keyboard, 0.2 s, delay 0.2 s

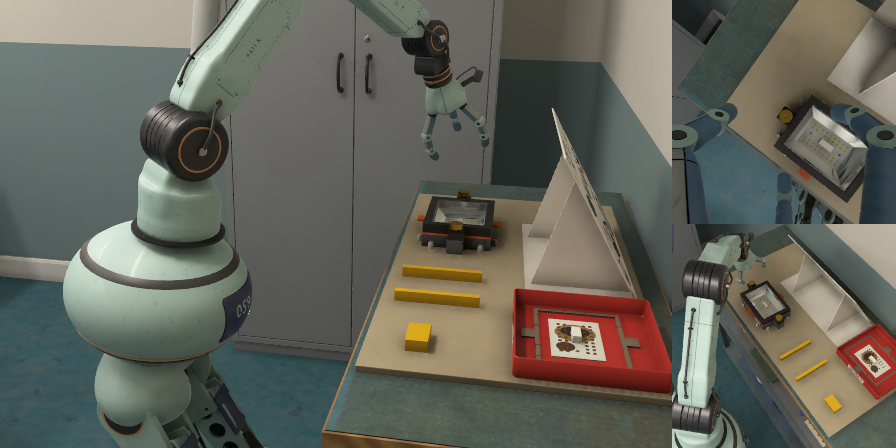R 271 421 1739, 35 90 24, -7 28 -96, 109, tips 0 -63 147, 54 32 147, -54 32 146. Base. Camera 617, 0 33 94, 100 -1 0

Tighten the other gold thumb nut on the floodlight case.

> a2 r5 s2 q1 l1
